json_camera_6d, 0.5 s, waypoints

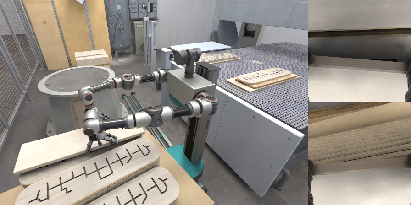R -429 159 1170, 5 87 50, 91 -25 34, 126, tips 0 -75 145, 23 103 129, 0 73 147, -23 103 129. L -331 274 992, 1 81 59, -91 25 -33, 126, tips 0 74 145, 23 -103 129, 0 -73 147, -23 -102 129. Base. Camera 1679, 0 -85 -53
{"right": {"position": [-0.429, 0.159, 1.170], "rotation": [-0.417, -0.434, 0.799, 0.907, -0.250, 0.338], "gripper": 0.126, "thumb": [0.000, -0.075, 0.145], "index": [0.023, 0.103, 0.129], "middle": [0.000, 0.073, 0.147], "ring": [-0.023, 0.103, 0.129]}, "left": {"position": [-0.331, 0.274, 0.992], "rotation": [0.415, 0.534, -0.737, -0.910, 0.250, -0.331], "gripper": 0.126, "thumb": [0.000, 0.074, 0.145], "index": [0.023, -0.103, 0.129], "middle": [0.000, -0.073, 0.147], "ring": [-0.023, -0.102, 0.129]}, "base": [0.000, 0.000, 0.000]}

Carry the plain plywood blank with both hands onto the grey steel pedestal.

{"right": {"position": [-0.419, 0.159, 1.154], "rotation": [-0.498, -0.391, 0.774, 0.866, -0.269, 0.422], "gripper": 0.126, "thumb": [0.000, -0.080, 0.143], "index": [0.023, 0.103, 0.129], "middle": [0.000, 0.074, 0.147], "ring": [-0.023, 0.103, 0.129]}, "left": {"position": [-0.336, 0.257, 1.002], "rotation": [0.327, 0.571, -0.753, -0.945, 0.179, -0.274], "gripper": 0.126, "thumb": [0.000, 0.081, 0.143], "index": [0.023, -0.103, 0.129], "middle": [0.000, -0.074, 0.146], "ring": [-0.023, -0.103, 0.129]}, "base": [0.001, -0.016, -0.002]}
